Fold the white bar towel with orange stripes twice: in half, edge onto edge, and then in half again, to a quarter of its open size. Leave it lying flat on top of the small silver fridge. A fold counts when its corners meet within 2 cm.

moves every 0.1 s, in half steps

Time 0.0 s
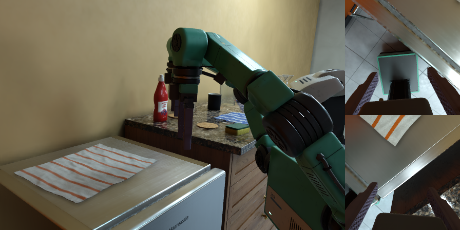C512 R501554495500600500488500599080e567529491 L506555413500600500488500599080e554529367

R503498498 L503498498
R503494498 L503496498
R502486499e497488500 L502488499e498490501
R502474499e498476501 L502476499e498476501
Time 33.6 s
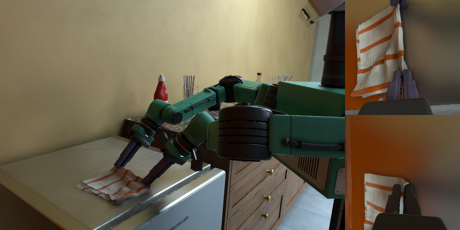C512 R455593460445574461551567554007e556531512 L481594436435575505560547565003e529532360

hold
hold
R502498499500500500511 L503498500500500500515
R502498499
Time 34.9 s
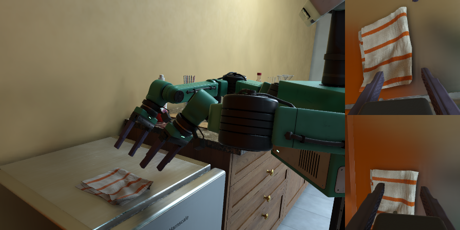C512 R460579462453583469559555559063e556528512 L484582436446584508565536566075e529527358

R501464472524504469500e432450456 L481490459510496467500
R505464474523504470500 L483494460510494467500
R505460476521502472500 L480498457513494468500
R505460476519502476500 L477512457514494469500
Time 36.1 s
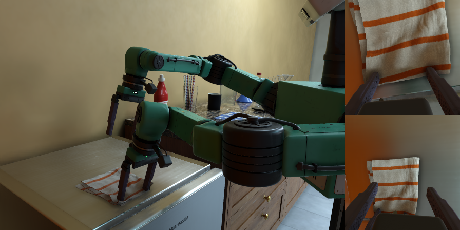C512 R460564455480597490572522566080e538513496 L474595421479596519569501573077e530536349

hold
R503498498 L502478499
L503456498500500500504
L507434492502500499500
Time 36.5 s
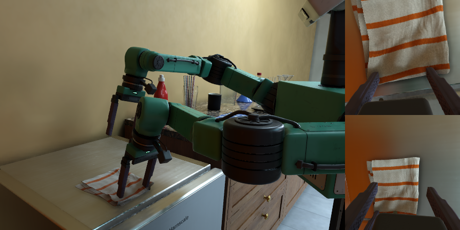C512 R460564455480597490572522566080e538513496 L474591421479596519568501573077e530534348

L515420484
L526420475
L534430469e507466467
L534446469e509468468
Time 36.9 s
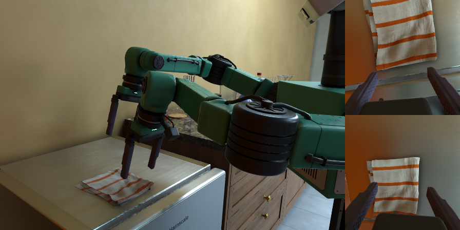C512 R460564455480597490572522566080e538513496 L477577418480596519568500573080e531527342

L528460474e508482474
L516480485
L506494495
L503500498
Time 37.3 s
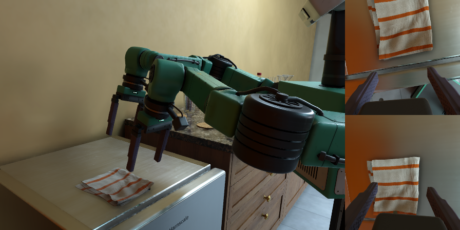C512 R460564454479597490572522566080e538513496 L482570413480596519568500573080e532525338

hold
R500500497501500502496
R486510488508496501500
R469526476514492499500
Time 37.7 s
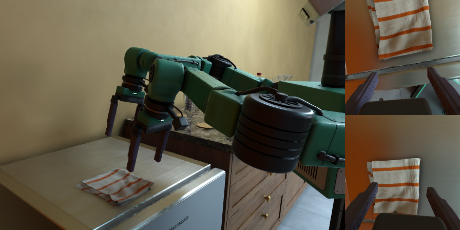C512 R459565454479597492571521567075e536513495 L482570414480596519568500573080e532525338

R449544463523488500496
R438554454527484502500
R435562454528484504496
R440568457528486504500
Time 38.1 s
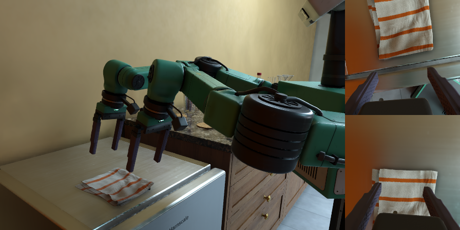C512 R448574447480598505565510575067e524516477 L482570413480596519568500573080e532525338

R455574467522490506496e462536411
R470578477514494505500
R484564489506496505496
R495546496502498503500
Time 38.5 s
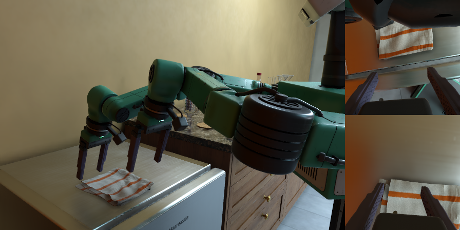C512 R439591440477596517560500580059e519523464 L482570413480596519568500573080e532525338

R500522500501500502496
hold
R504498499500500503496
hold
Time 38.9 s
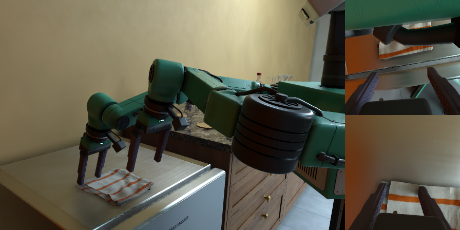C512 R438595440476596518559500580051e519525463 L482570413480596519568500573080e532525338

R503498500500500500496
R503498500
R503498500500500500496
hold
